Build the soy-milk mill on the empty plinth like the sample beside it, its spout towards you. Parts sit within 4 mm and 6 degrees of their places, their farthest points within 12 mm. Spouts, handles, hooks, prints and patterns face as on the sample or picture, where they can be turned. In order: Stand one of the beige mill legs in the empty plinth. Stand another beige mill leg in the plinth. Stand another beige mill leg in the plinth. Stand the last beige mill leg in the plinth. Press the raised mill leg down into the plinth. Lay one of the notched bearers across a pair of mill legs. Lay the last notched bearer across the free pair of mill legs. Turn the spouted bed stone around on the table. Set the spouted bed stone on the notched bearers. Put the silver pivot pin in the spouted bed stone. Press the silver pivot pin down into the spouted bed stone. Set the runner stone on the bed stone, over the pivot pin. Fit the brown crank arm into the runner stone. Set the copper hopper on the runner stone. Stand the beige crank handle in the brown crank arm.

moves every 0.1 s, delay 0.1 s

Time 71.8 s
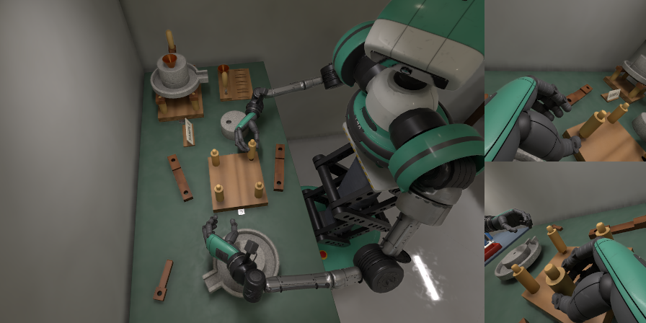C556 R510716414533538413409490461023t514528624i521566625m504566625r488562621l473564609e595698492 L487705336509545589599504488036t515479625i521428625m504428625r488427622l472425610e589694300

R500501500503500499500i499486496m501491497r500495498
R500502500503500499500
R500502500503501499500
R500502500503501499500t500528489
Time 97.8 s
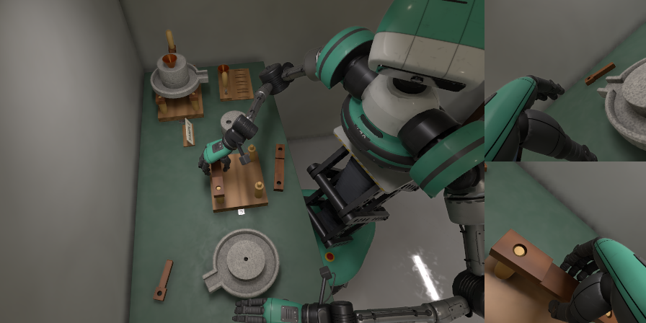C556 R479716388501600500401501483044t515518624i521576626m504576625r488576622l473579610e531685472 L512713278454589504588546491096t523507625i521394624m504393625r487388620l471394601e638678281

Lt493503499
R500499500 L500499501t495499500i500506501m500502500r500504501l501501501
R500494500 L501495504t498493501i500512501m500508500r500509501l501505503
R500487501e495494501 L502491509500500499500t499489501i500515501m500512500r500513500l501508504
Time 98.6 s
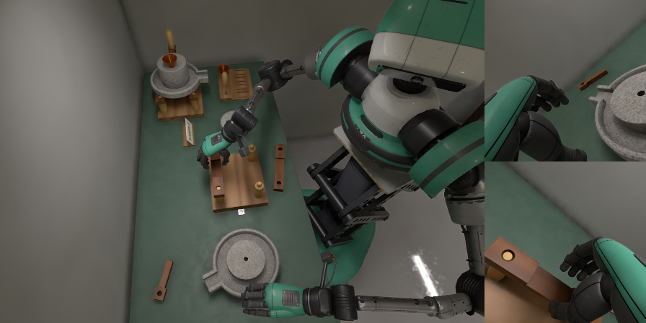C556 R478708391501600500401501483044t515518624i521576626m504576625r488576622l473579610e529682473 L514709288457590504590543491068t515495625i521416625m504410625r488410622l472407608e640677280

R493479538 L508494548500500495500t500490500i500507500r500506500l500508501
R492480541 L509496549500500495500t500501500i500502500m500502500r500501500l500501500
R492481544 L509498551500500494500t500498500i500502500m500504500r500501500l500501500
R492482545 L509498551500500494500t501485498i500508499m500506499r500501500
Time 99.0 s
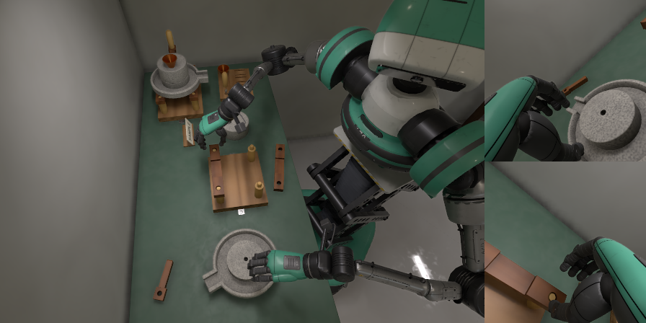C556 R475699407501600500401501483044t515518624i521576626m504576625r488576622l473579610e532673485 L518707307464593503593537491056t515489625i521419625m504416625r488417622l472413609e640682284

R493485540 L508497545500501495500t500500499i500499500m500501500l500501500
R494488533e514459527 L506498537499501496500t500502500i500498500m499500500l500501500
R495489528e513460522 L505499531500500497500m500499500e489515513
R494488527e516482515 L506500532500500497500e488516515
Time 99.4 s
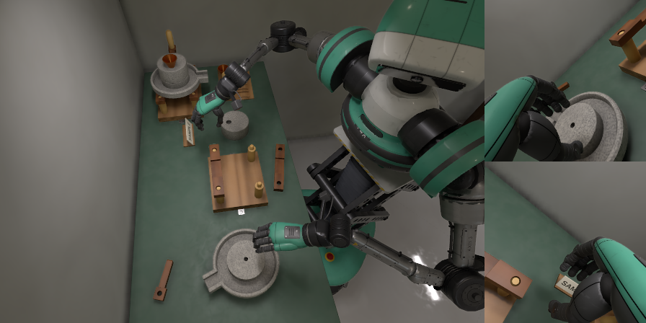C556 R472693424501600500401501483044t515518624i521576626m504576625r488576622l473579610e540653501 L522706326470595503595530490053t515487624i521419625m504419625r488418622l472416609e634690290

R494488532e520515508 L507500538500501496500
R493487540e524533504 L507500544499501495500
R491485548e524532501 L508500551499500494500
R490484552e521526500 L510500556499500494500
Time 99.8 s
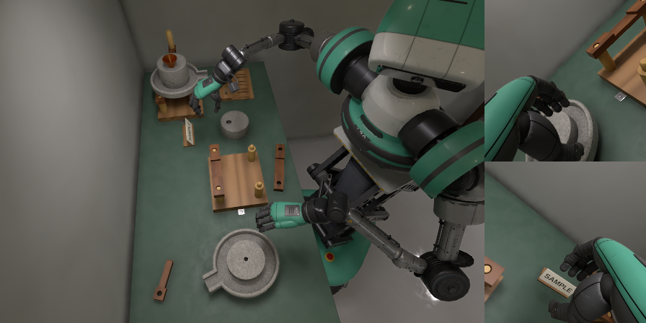C556 R470688436501600500402501483044t515518624i521576626m504576625r488576622l473579610e546659503 L525706341475597502596525490054t515488625i521419625m504419625r488418622l472416609e629696296

R490484553e517519499 L510501558500500494500
R490485553e513514499 L510503557500501494500
R490484551e509508500 L510503555500501494500
R491486550e505504500 L510506554499500494500
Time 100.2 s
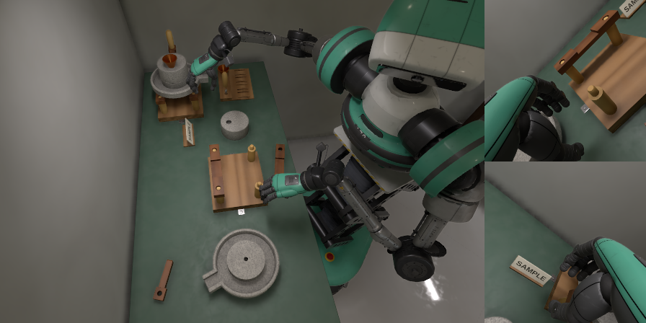C556 R465682458501600499401501483044t515518624i521576626m504576625r488576622l473579610e554668503 L529707364483599502598517489054t515488625i521419625m504419625r488418622l472416609e618703309

R491488549e503501501 L510508553499500494500
R491490548 L509509552500501495500
R491493545 L509512550500501495500
R492496542 L509514548500500495500
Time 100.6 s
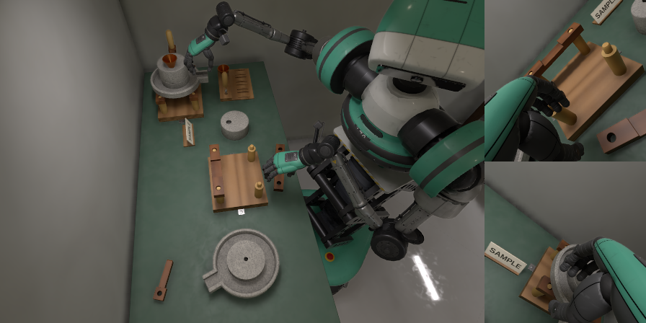C556 R461677481501600500401501483044t515518624i521576626m504576625r488576622l473579610e556669503 L534711388492600501599508489054t515488625i521419625m504419625r488418622l472416609e608707327

R494501532 L508518545500500495500
R496506520 L507523541500500495500
R498506508 L506529533500500496500
R500503502 L505533525500500498500
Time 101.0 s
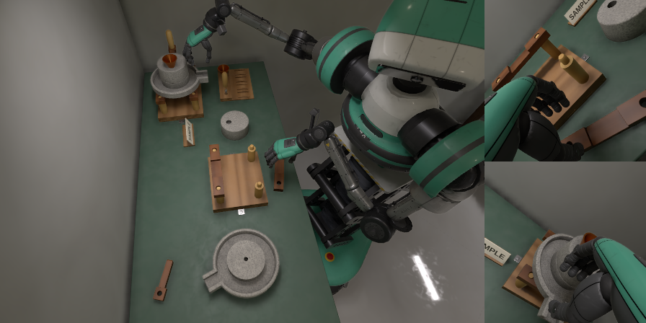C556 R460678490501600500401501483044t515518624i521576626m504576625r488576622l473579610e556669503 L537719404499600501599501489054t515488625i521419625m504419625r488418622l472416609e606708337

R500500499500500500500 L503529515500500499500
R500499499 L502522507
L500512501
hold
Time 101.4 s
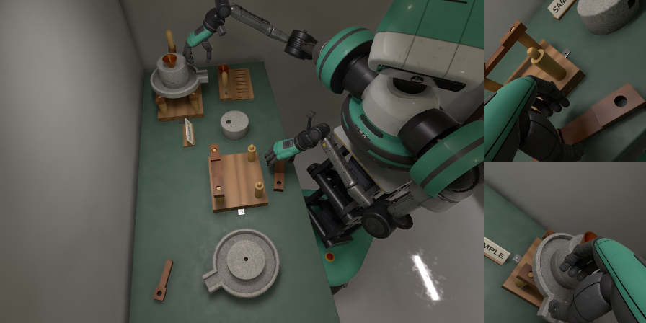C556 R460679490501600500401501483044t515518624i521576626m504576625r488576622l473579610e556669503 L538730409500600500599500489054t515488625i521419625m504419625r488418622l472416609e608709340

L500501500
hold
hold
L500503499
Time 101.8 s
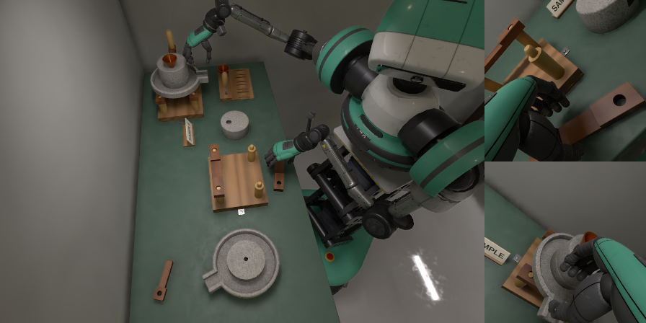C556 R459679490501600500401501483044t515518624i521576626m504576625r488576622l473579610e556670503 L538731409500600501599500489054t515488625i521419625m504419625r488418622l472416609e609709340

L500508499
L500513500
L500516500
L500516500e501500495
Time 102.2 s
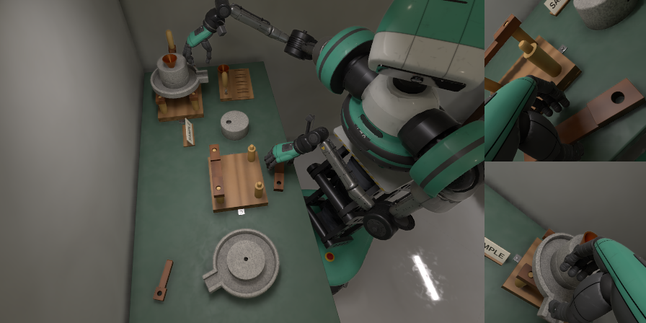C556 R459679490501600500401501483044t515518624i521576626m504576625r488576622l473579610e556670503 L538734409500600501599500489054t515488625i521419625m504419625r488418622l472416609e609709339

L500513500
L499507500
hold
hold
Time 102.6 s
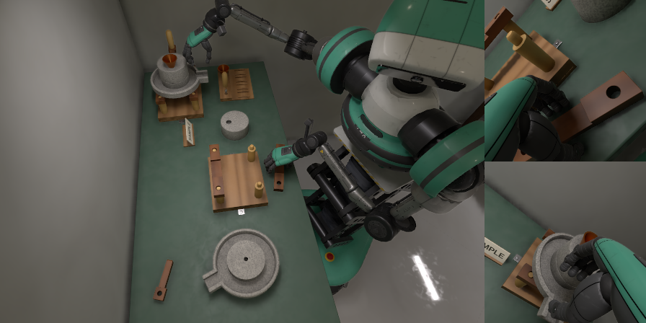C556 R460679490501600500401501483044t515518624i521576626m504576625r488576622l473579610e556670503 L538739409500600501599500489054t515488625i521419625m504419625r488418622l472416609e610709338

Lt500498500i500502500m500501500r500502500l500501500
Lt500492500i500507500m500507500r500507500l500506500
Lt500488500i500512500m500512500r500512500l500511500
Lt500488500i500512500m500511500r500512500l500511500
Lt500495499i500502500m500501500r500505500l500505500
L500501500t502478494i500510498m500504499r500504500l500504500
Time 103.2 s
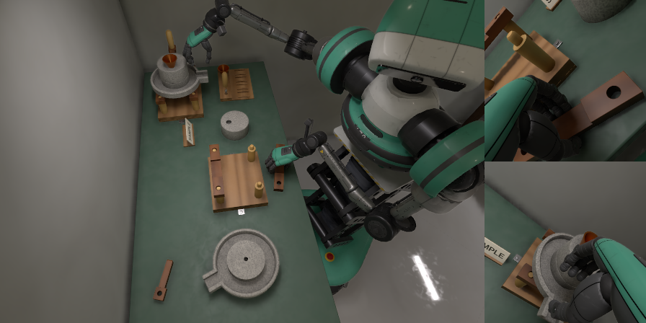C556 R460679490501600500401501483044t515518624i521576626m504576625r488576622l473579610e556670503 L538739409500600501599500489034t515478625i521429625m504429625r488429622l472426609e610709338

Lt504462485i499518494m500509497r500506498
Lt504458481i499523492m500512496r500507498
Lt504460482i499524492r501508498
Lt503459481i500526491m500513496r501507498l500503500
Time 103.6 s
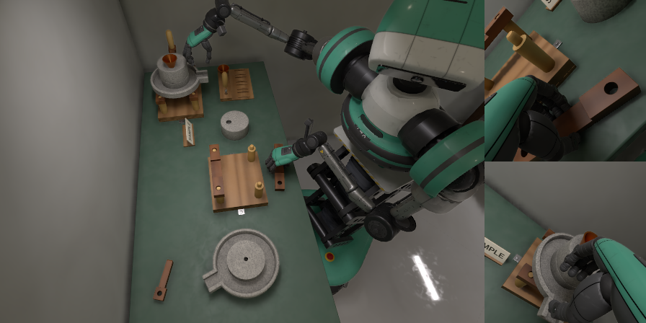C556 R460679490501600500401501483044t515518624i521576626m504576625r488576622l473579610e556670503 L538739409500600501599500489030t517474624i520429625m504430625r487431622l472430609e610709338

L500500499500500500500
Lt502461483i500525492m501511496
Lt501465486i500521494m501510497r500505499
Lt500470489i500518495m501508497
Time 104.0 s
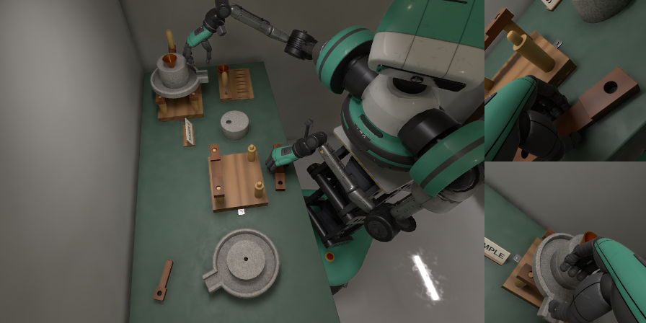C556 R459679490501600500401501483044t515518624i521576626m504576625r488576622l473579610e556670503 L538739409500600501599500489029t517474624i521430625m504430625r488431622l472433610e610709338

L500495500t499475492i500515496m500507498r500504499
L500489500t498478493i499513497m500506498
L499477500t498479494i499514497
L498466499
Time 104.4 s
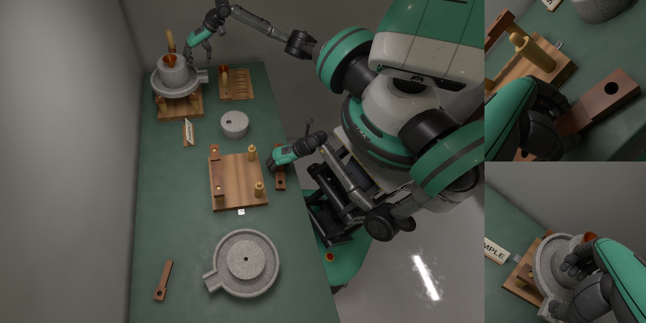C556 R459679490501600500401501483044t515518624i521576626m504576625r488576622l473579610e556670503 L538737409500600501599500489030t517475624i521429625m504430625r487431622l472433610e610709338

L494456497500499500500t499472491i500517496m500507498
L490451494500498500500t500469489i500517495r501505499e470490502
L482451490500497500500t500468489i500518495m500508498e455482491
R500500500 L475455486500495500500e448475484
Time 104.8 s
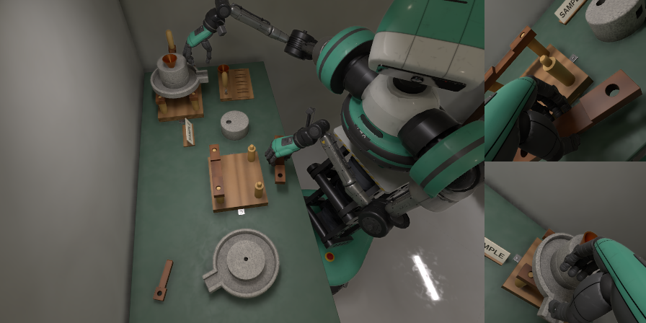C556 R460679490501600500401501483044t515518624i521576626m504576625r488576622l473579610e556669503 L535718407500600501600500491030t515476624i521430625m504430625r487431622l472433610e598705339

L468464481500494500500t500469489i500517495e450471480
L463472478500493500500t500471490m501507498e456468477
L463484478500493500500t500472491i499516496e465470477
L468494481500493500500t500473491i499515496e475473479
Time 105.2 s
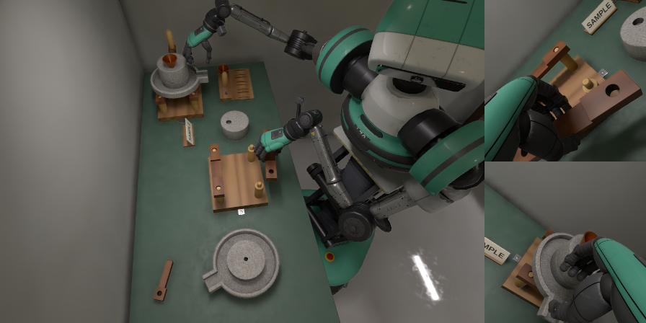C556 R460679490501600500401501483044t515518624i521576626m504576625r488576622l473579610e556670503 L523706401500600501600500498030t515476624i521430625m504430625r488431622l472433610e583696333

L479505487t500474491m500506498e486483483
L489509493500498501500t499474492i500514496r500505499e495491488
L497509497e499497493
hold
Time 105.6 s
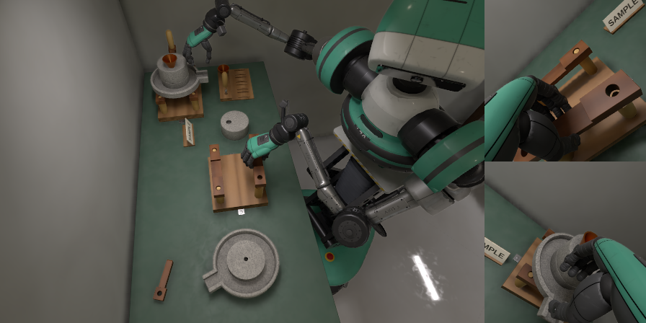C556 R459679490501600500401501483044t515518624i521576626m504576625r488576622l473579610e556670503 L513707395500600501600500505030t515476624i521430625m504430625r488431622l472433610e576688326

Lt500475492
hold
hold
L499500501500499500500t500473491
L499501501500497500500
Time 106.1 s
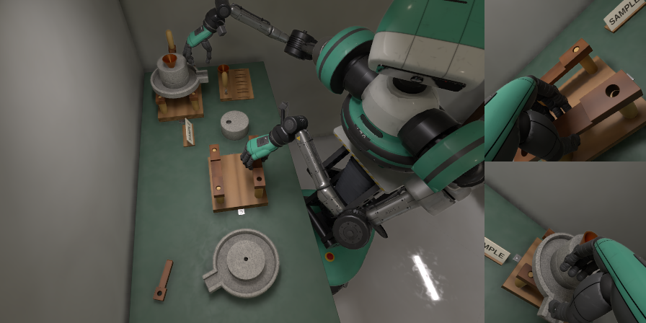C556 R460679490501600500401501483044t515518624i521576626m504576625r488576622l473579610e556670503 L513708395499600501600501505030t515476624i521431625m504430625r487431622l472433610e576688325

L499502501500496500500
L499502501500496499500
L499504500
L499507500500498500500
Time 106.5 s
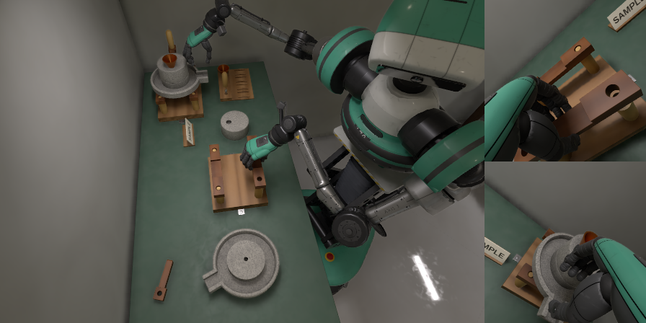C556 R460679490501600500401501483044t515518624i521576626m504576625r488576622l473579610e556670503 L513709395500600501599500510030t515476624i521430625m504430625r487431622l472433610e576688327

L500511500
L500512500
L500512500
L500511500
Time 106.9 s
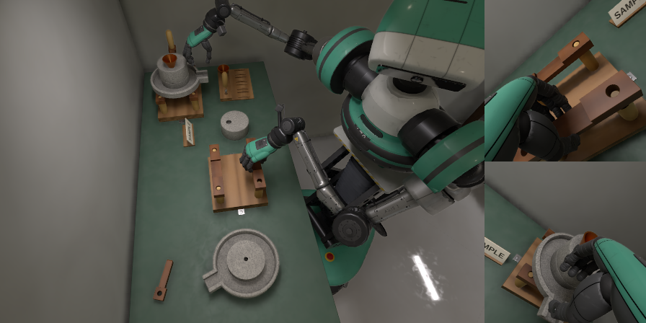C556 R460679490501600500401501483044t515518624i521576626m504576625r488576622l473579610e556670503 L512713395500600501599500512030t515476624i521430625m504430625r487431622l472433610e577689327

L500507500
L500503500
Li499515496m500507498r501506498
Lt501472491
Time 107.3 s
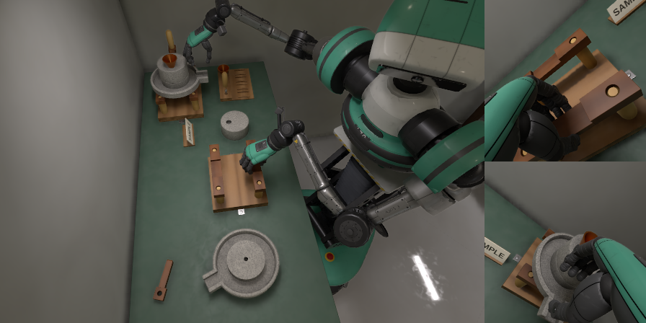C556 R460679490501600500401501483044t515518624i521576626m504576625r488576622l473579610e556670503 L512715395499600501599500511030t515476624i520431625m504430625r488431622l472433610e578690327

Lt500476493i500513497m500506498r501505499
Lt500490498i500505499m500502499r500502500
Lt500501500i501500500m500499500r500499500
Lt500501500i500499500m500499500r500499500l500499500
Lt500501500i500498500m500498500r500498500l500497500
Lt500501500i500498500m500497500r500497500l500497500
Lt500504500i500496500m500495500r500495500l500495500
